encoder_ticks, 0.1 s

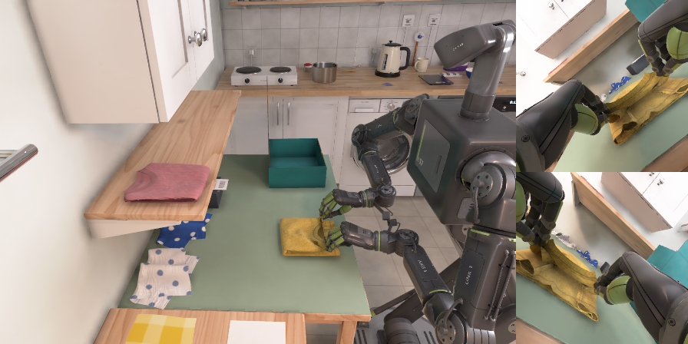R joints 32 50 -107 128 -63 -89 103, 342 -142 867, 71 4 -70, 70 9 71, 0, tips 15 40 124, 21 46 124, 6 51 126, -12 47 122, -28 49 109. L joints 14 30 -85 121 -65 -72 83, 343 5 871, 70 -15 -69, -67 20 -72, 0, tips 16 -40 123, 22 -51 126, 5 -46 125, -13 -47 122, -27 -49 109. Torso joints 457. Base. Camera 514 835 1625, 5 -86 -51, -100 -4 -3
2417,2615,834,3506,1335,1039,3224,0,15,40,124,21,46,124,6,51,126,-12,47,122,-28,49,109,2211,2391,1085,3425,1308,1225,2992,0,16,-40,123,22,-51,126,5,-46,125,-13,-47,122,-27,-49,109,457,0,0,2048

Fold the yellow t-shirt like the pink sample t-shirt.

2408,2609,832,3494,1318,1029,3229,0,21,77,104,19,26,114,5,39,119,-12,47,122,-28,50,109,2205,2389,1081,3417,1293,1224,3001,0,20,-72,105,18,-26,114,5,-36,119,-13,-47,122,-27,-48,109,457,0,0,2048
